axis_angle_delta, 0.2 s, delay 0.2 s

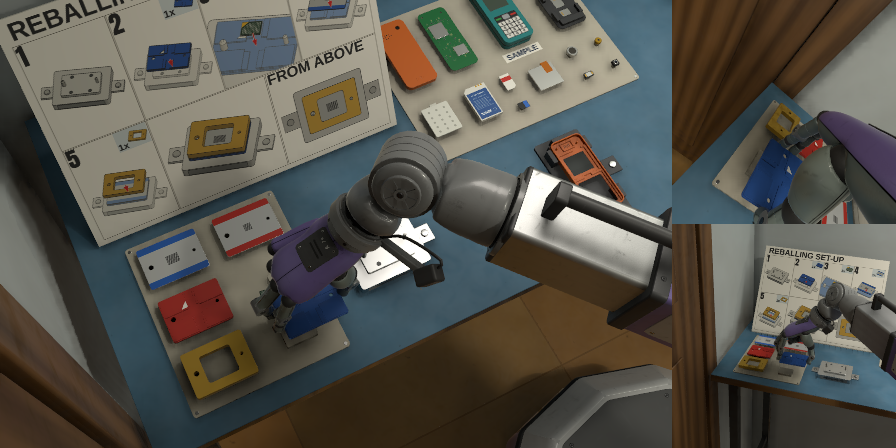R 587 389 55, 0 0 -100, 25 97 0, 71, tips 16 3 122, 24 89 123, 6 90 123, -8 29 64, -17 31 57. Base. Camera 360 587 931, 29 -30 -91, -65 -76 4

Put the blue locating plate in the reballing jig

position: 2.4 -8.9 0.5; rotation: -0.97 -0.23 0.01 0.7; gripper: 5.6; thumb: 0.1 2.0 -0.2; index: -0.1 -1.3 0.0; middle: 0.0 -0.9 -0.1; ring: 0.0 0.0 -0.2; little: 0.0 0.0 0.1
base: 0.0 0.0 0.0
